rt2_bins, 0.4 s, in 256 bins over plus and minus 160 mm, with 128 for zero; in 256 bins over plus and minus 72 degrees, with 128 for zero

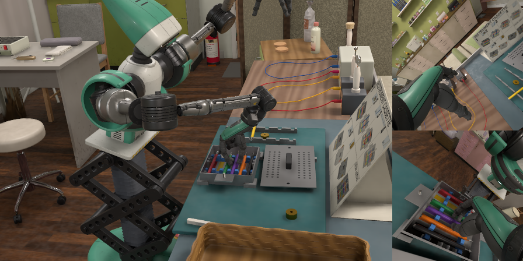R 467 -153 45, 7 -5 -100, -99 -12 -6, 10, tips 15 33 125, 24 58 126, 6 57 124, -10 42 58, -22 40 53. L 481 280 409, 0 0 -100, -100 0 0, 96, tips 15 12 123, 21 -106 124, 4 -106 125, -13 -107 122, -28 -104 102. Base. Camera 893 -1366 765, -37 82 -43, 92 38 -8

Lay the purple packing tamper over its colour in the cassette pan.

0 128 128 130 128 128 128 216 128 128 128 128 128 128 128 130 128 128 128 128 128 128 128 128 128 128 128 128 128 0 128 128 128 128 128 128 128 128 128 128 128 128 128 128 128 128 128 128
